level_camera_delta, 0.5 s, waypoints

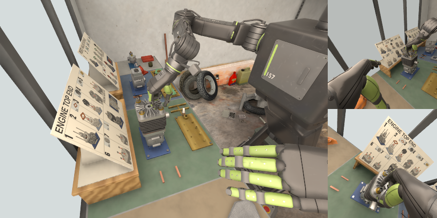R -29 366 451, 0 100 0, -95 1 -30, 12, tips 13 27 124, 16 66 125, 7 43 69, -10 41 59, -22 40 54. L 163 265 146, -19 86 47, 96 27 -10, 96, tips 7 30 114, 22 -117 119, 4 -118 124, -14 -119 117, -38 -123 85. Base. Camera 623, -3 65 76, 100 4 0

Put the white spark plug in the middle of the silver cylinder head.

R510463523500488500499t502501501i499499501m499500505r500499505l501499505 L500500499t501500500i500500500r500500500l500499500 B500500500
